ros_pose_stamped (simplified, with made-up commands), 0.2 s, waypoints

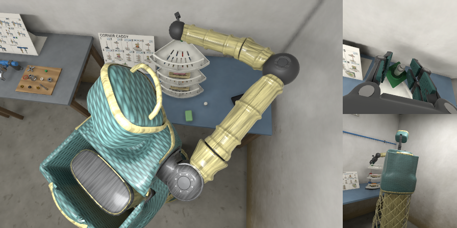R 695 323 448, 60 39 -70, 54 -84 0, 48. Base. Camera 52 -221 1297, 22 27 -94, 66 -75 -6
pose: {position: {x: 0.6948, y: 0.3232, z: 0.4478}, orientation: {x: -0.885, y: -0.258, z: -0.373, w: 0.109}}
gripper: {position: 0.0479}
base: {forward: 0.0000, left: 0.0000, turn_left: 0.000}

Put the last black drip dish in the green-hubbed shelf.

pose: {position: {x: 0.6937, y: 0.3227, z: 0.4496}, orientation: {x: -0.885, y: -0.259, z: -0.372, w: 0.108}}
